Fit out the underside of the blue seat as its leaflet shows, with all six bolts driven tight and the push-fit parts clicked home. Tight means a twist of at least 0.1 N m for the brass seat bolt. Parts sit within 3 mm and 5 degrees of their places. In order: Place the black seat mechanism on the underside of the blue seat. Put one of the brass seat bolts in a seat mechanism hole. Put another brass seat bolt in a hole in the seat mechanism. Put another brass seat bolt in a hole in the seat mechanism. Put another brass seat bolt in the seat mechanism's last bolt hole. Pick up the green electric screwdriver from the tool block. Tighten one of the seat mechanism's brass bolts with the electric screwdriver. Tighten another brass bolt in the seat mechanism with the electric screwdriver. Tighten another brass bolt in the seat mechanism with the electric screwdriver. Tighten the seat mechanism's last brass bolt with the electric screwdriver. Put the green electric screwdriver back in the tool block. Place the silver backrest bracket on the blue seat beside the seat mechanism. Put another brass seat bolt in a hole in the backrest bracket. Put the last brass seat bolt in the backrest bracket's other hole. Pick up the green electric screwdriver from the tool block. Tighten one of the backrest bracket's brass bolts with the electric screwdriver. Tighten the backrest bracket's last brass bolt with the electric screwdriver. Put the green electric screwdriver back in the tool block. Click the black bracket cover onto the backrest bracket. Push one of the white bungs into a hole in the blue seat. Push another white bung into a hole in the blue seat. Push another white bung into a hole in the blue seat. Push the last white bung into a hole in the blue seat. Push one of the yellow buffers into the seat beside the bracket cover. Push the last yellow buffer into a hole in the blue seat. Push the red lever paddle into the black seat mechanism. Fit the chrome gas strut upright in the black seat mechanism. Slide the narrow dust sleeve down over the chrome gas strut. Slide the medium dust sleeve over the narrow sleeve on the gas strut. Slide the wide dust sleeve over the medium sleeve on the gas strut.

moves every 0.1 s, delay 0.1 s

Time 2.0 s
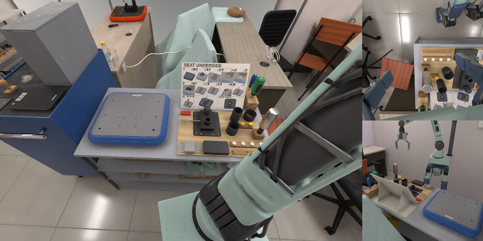C552 R616603326500600500403500477138e551502276

hold
B501502496
B503509485
B505517470
B508524457
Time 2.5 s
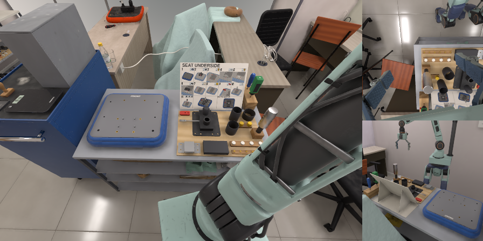C552 R616603326499600500403499477138e551502276

B510529448
B511530446
B510529447
B509525455
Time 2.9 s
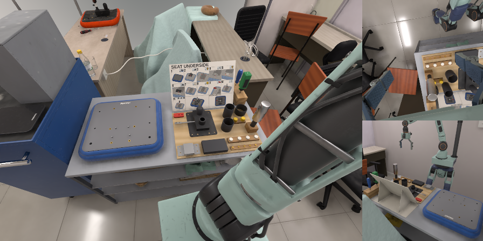C552 R616603326499600500403500477138e551502276

B507519465
B504511479
hold
hold
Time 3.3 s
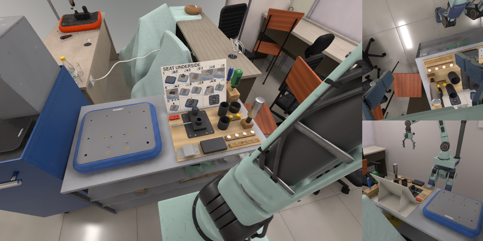C552 R616603326500600500403500477138e551502276

hold
hold
hold
R489503508
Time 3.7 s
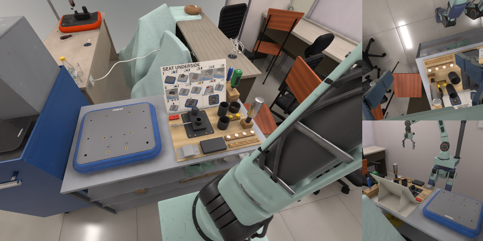C552 R616603326500600500403500477138e551502276

R478506517500500500492
R468511525
R463516529500500500485
R461520531
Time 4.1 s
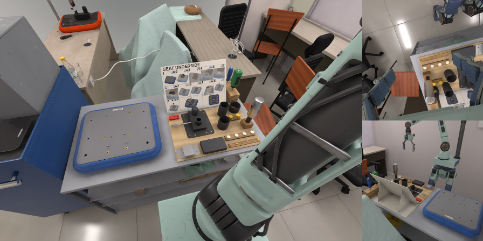C552 R603608336500600500403500477124e548502278

R459521531500500500491
R459521530
R461520530501500500490
R461521530
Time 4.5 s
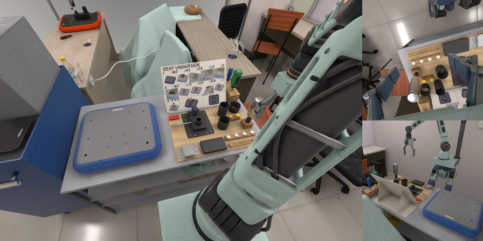C552 R586617349500600500403500477109e547503284

R461522531501500501490
R460522531
R460521531500500500497
R460521530
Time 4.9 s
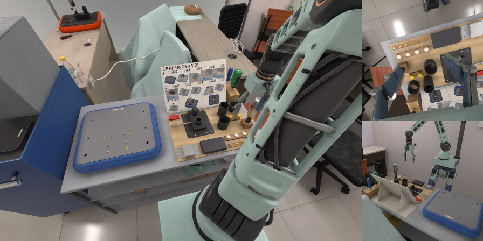C552 R569626362500600499403500477098e547506293

R460522530
R462522530
R461522530
R460523530
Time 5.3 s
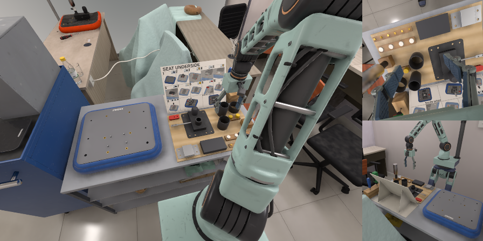C552 R551636375500600499403500477098e545512306

R461522530
R460523530
R462523530e491521529
R464523528
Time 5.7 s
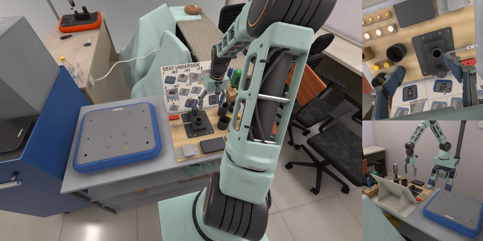C552 R535646388501600499403500477098e541521320

R467522525
R475518518
R484513512
R493507506
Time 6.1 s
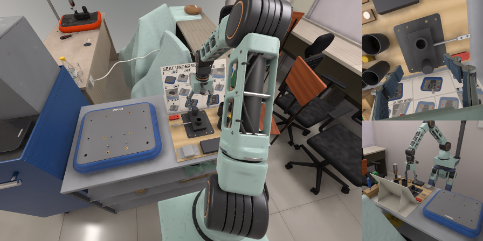C552 R524654395500600499403500477098e536528328

R498503502
hold
hold
R501514500
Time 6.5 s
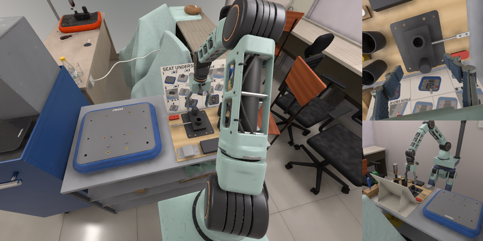C552 R523655397500600499403500477098e535530329

R501530500
R501544500
R501547500501500500500
R501544500
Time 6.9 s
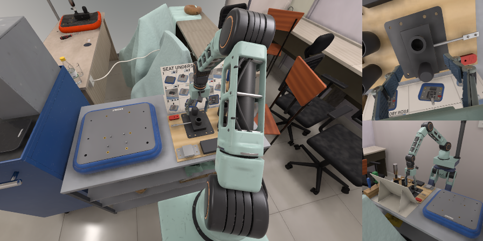C552 R523671396500600499403500477098e535539336

R500537500
R500526500
R500518500
R500508501
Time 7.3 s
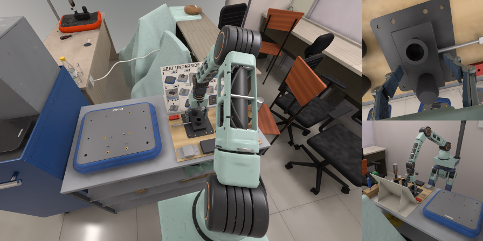C552 R523684396500600500403500477098e535547341

hold
R500500500
R500500499500500500472
hold
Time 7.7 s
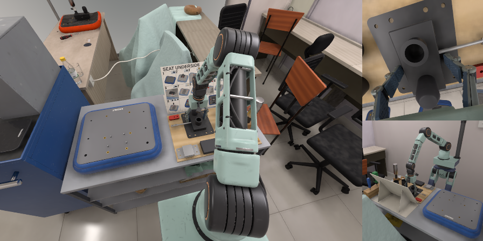C552 R523685396500600500403500477096e534547341

hold
hold
hold
hold
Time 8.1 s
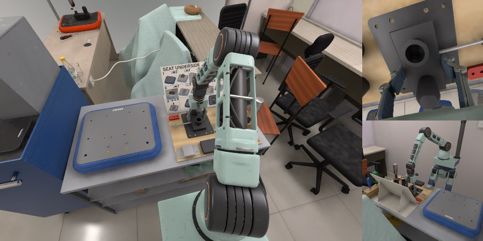C552 R523685396500600500403500477079e534547341

R499499500
R499494500
R499487500
R500477501
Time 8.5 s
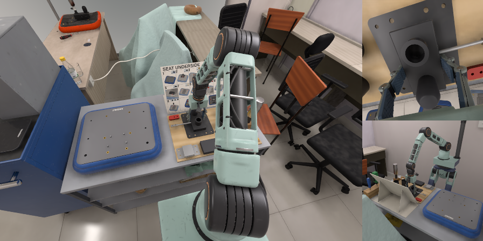C552 R523683396500600500403500477079e534546340

R501471501
R500469500
R500474500
R500484500
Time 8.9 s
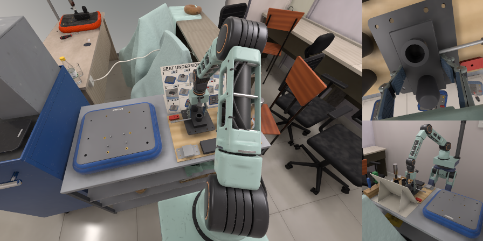C552 R523673396500600500403500477079e535539336

R501493500
hold
hold
R487491498
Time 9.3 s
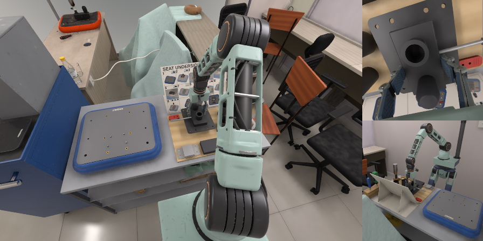C552 R523672396500600500403500477079e535539336

R471487497
R455486495
R449488494
R446489494500499500500
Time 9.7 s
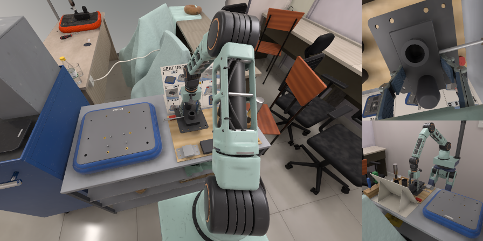C552 R507669394500600500403500478079e525537335

R444489494
R445490494
R445491494e474504498
R446492493e474505498
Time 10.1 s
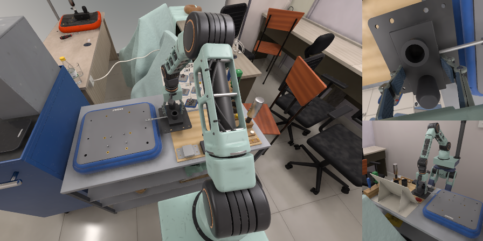C552 R483666392501600500403501477079e512537334

R445491494e473506498
R444490494
R446491493
R445492494
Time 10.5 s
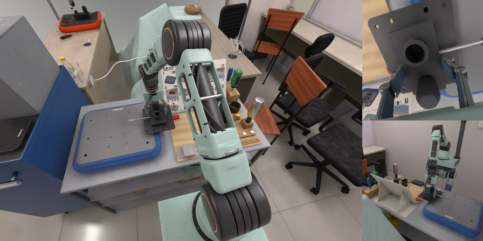C552 R459664389501600500403501477079e500541332

R446492494
R445492494
R445492494
R446493494501499501500
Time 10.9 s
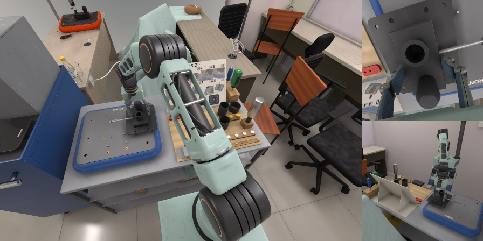C552 R435663387501600500403501477079e486549331

R446493494
R448494494
R452495495
R462498497
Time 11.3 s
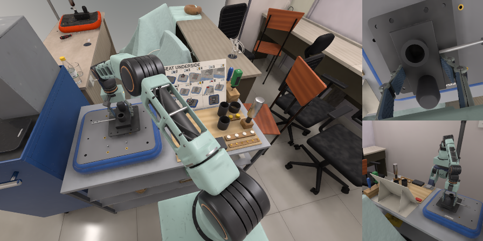C552 R413662384501600500403501476079e473562328

R476499499
R489497500
hold
hold
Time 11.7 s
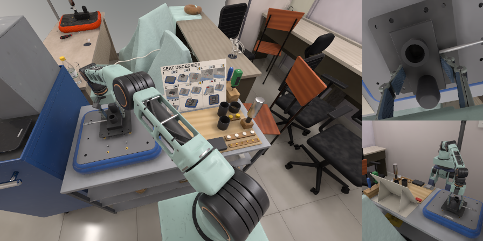C552 R406664383501600501403501476079e469568326

hold
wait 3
R500494499
hold
hold
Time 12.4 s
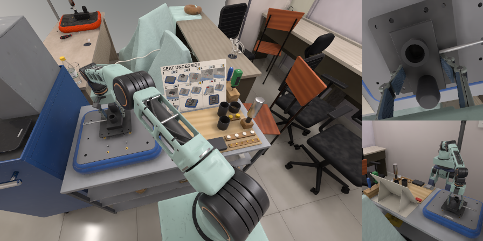C552 R406663383500600501403501476079e469568326

R501494500
hold
R501499500
R502508499499500500500
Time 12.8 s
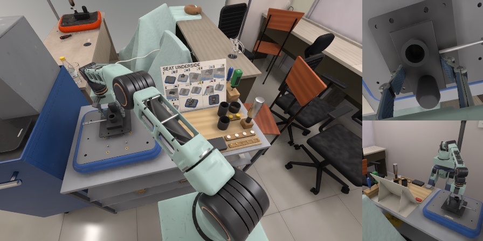C552 R406663384500600501403500476079e469568327

R503513499
R502509500
R501503499
R500501499
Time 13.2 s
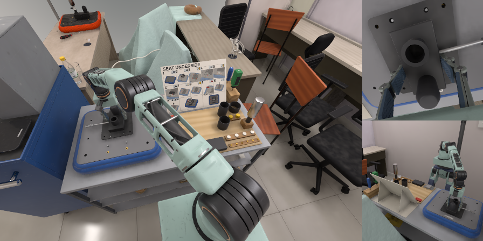C552 R407669384500600500403500476079e469572327

R500501499
hold
hold
R500495500
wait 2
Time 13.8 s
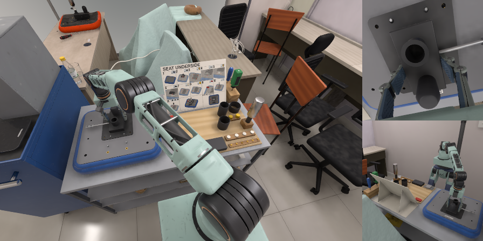C552 R406670384500600500403500476079e468573327

hold
R501499499500500500518
hold
hold
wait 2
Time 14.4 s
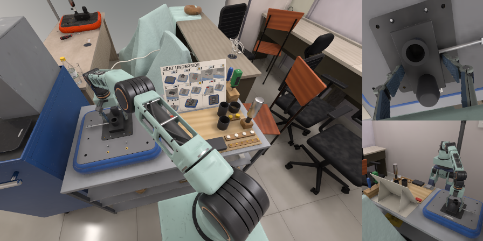C552 R406670384500600500403500476097e468573328

hold
R500496500
R500484500
R504470499500501500496
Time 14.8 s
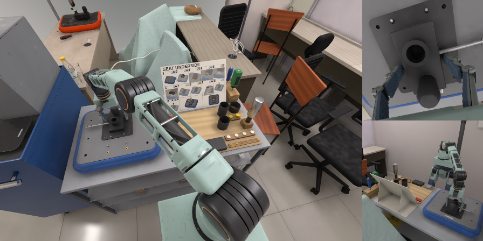C552 R406669384501600500403500476097e468571327

R514460497500505500500
R526460496500507500487
R538470495500508500500
R547481493499508500486
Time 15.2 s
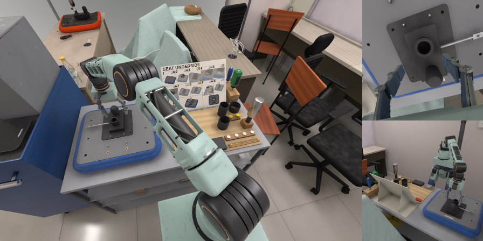C552 R414653383500600501401500483084e477550326

R551489492499508500500
R552494492499508499485
R553497492499508499500
R553500492499508499485
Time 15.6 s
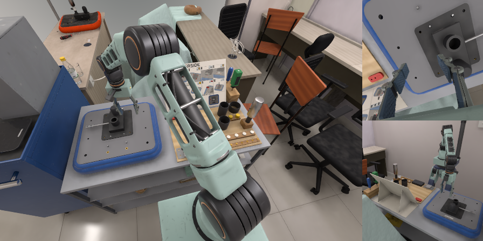C552 R436649379500600500400500495064e490533322

R552502492499508500500
R553503491499508500486
R552504492500508499500
R552506492500508499486
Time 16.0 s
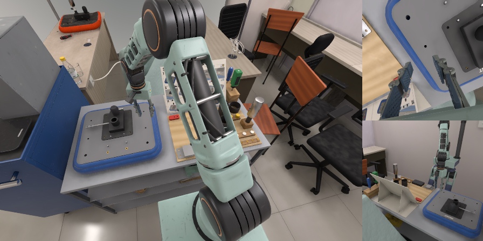C552 R459649376499600500400499508044e500524319

R552507492499508499500
R552507493499508500486
R551507493500508500500
R552508492500508499492
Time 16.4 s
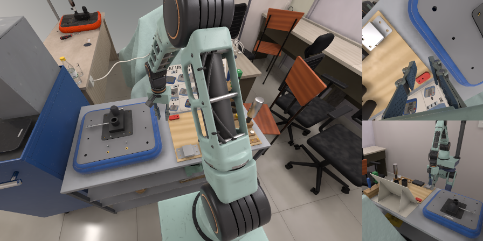C552 R482653373500600500402499520024e510519317

R550509492499508499500
R551509493499508500500
R552509492500508500500e526497501
R551509492500508500500
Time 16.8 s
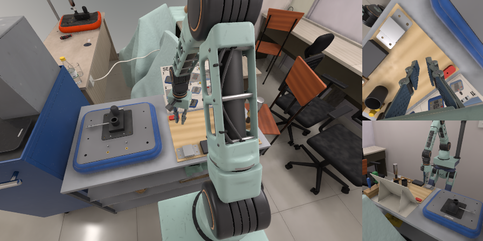C552 R504656369500600500405500532020e520517316

R552510492500508499500
R552510493500508499500
R551510492500508500500
R552510492499508500500
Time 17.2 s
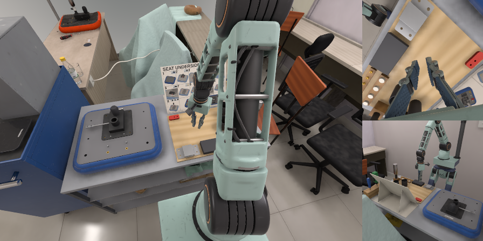C552 R527661366500600500410500543020e531518317

R551510492499508500500
R552510492500508499500
R552510492500508499500
R550510492500508500500
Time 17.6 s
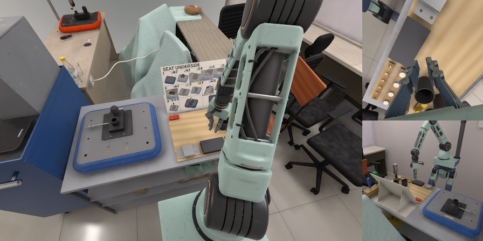C552 R546665363499600500415500552020e540519318

R552510493500509500500
R552510493500508499500
R551511492500508499500
R550512493501508500500
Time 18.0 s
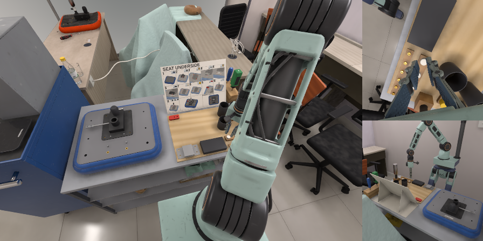C552 R571670360499600499423500564020e556525319

R547512493501507500500
R540511494500506499500
R529509496500505499500
R520507497500504499500
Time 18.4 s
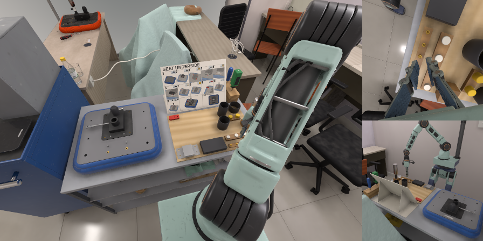C552 R590675357499600500430500571020e566530318

R509504498
hold
hold
hold
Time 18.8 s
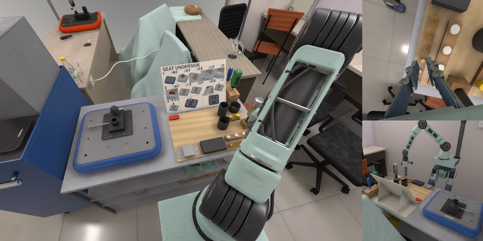C552 R594676356500600500432500573020e567531319

hold
R500501501
hold
hold
hold
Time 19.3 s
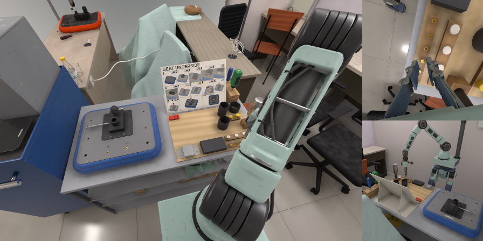C552 R594677357500600500431500573020e567532319

R501509500
R502517501
R502517502
R501512501
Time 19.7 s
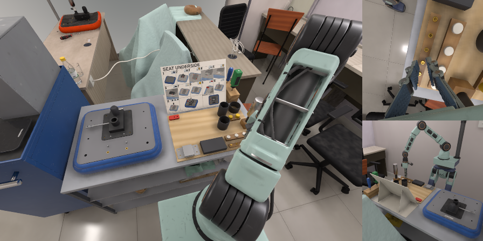C552 R594682357500600500432500573020e569536321

R500507500
hold
R500500500
R500500500500500500480
hold
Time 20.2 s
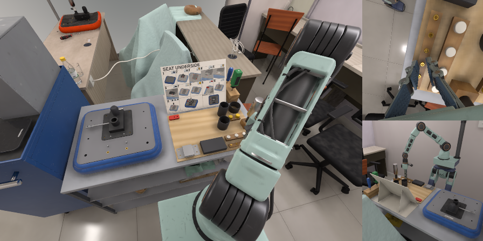C552 R594684357500600500432500573020e570537322

hold
hold
hold
hold
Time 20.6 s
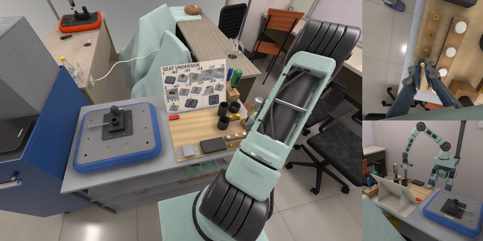C552 R594684357500600500432500573009e570537322

R500498500
R500492500
R500485500
R500481499
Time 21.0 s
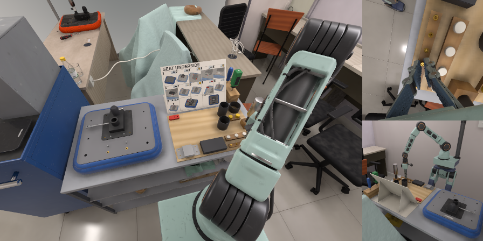C552 R594681357500600500432500573009e569535321

R500480499
R500487500
hold
hold
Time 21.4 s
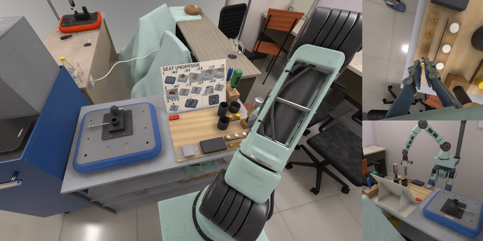C552 R594675357500600500431500573009e567531318

hold
R486496501500497500500
R471493501500495500500
R457492502500492500500
